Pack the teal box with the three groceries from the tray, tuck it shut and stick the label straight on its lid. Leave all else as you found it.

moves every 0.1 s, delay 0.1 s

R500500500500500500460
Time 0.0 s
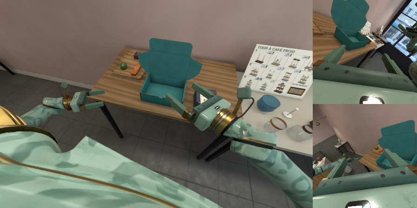C555 R520572315439506579578523559110e604594226 L436619346596507529529467410110e384583264 E525554

R503500496502500500460
R509501490504501501460
R520503481508502503480
R531505470512502504500
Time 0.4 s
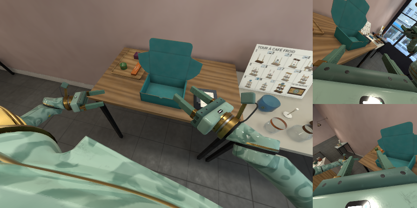C555 R523572312440502580578521559053e605594222 L436619346596507529529467410110e384583264 E525554

R538506463515502504500
R542506461516501503500
R545507463515500500500
R548507466513498498500e517466450
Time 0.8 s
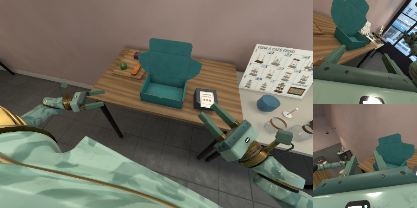C555 R540575297441483579579512561050e610592195 L436619346596507529529467410110e384583265 E525554

R552506472508495493500e528450468
R556505481502493487500e535436485
R551513494495492482500
R545525505487493479500
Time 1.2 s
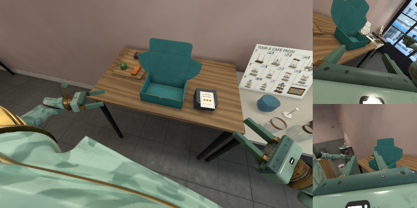C555 R562578286433486573574496567050e621571180 L436619346596507529529467410110e384583265 E525554

R538537513481496479500
R530545518478499480500
R523549520477501481500
R518549521477503482500
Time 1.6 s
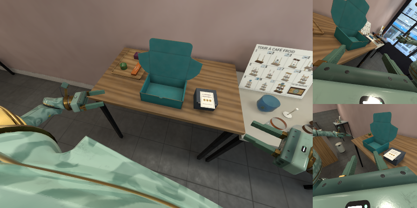C555 R576595292430527567568495573050e629557187 L436619346596507529529467410110e384583265 E525554

R514541518481504485500
R509528512487503490500
R505516505492502494500 L500499499
hold
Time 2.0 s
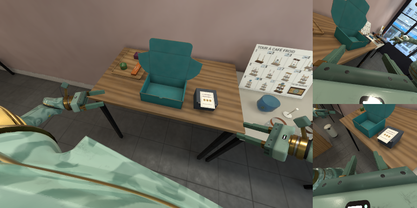C555 R581611299440554559570500571050e631556199 L436619346596507529529467410110e384583264 E525554

hold
hold
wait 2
R500499500 L500499500
Re501501500 Le498502499
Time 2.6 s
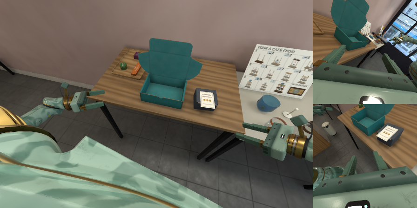C555 R581611299441556559571500571050e631556201 L436619346596507529529467410110e384583264 E525554

Re502503500 Le497504498
Re502505499 Le496505497
Re502506499 L500498500e496505497
Re502507499 Le496506497
